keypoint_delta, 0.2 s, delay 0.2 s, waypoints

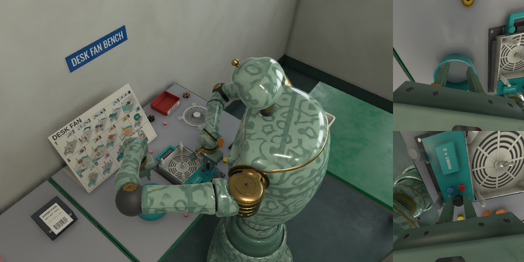R 52 1162 805, 0 100 0, -77 0 64, 23. L -221 1122 708, 0 100 -1, 90 0 44, 40. Base. Camera 1231, 0 76 65, 100 0 0

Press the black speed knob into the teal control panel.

R501508499491501508506500496 L500501501 B500500500
